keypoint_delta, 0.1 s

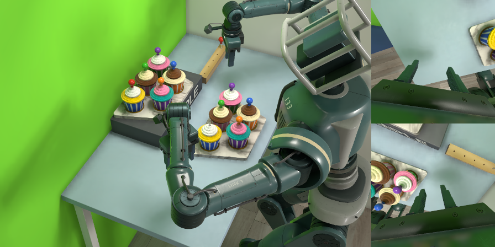R 145 1209 1510, -1 100 0, -15 0 99, 37. L -37 1214 1016, 0 100 -1, 82 0 57, 71. Base. Camera 1381, -1 72 70, 100 2 0

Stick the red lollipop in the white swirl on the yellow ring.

R495506553502500501500500500 L500500500 B500500500
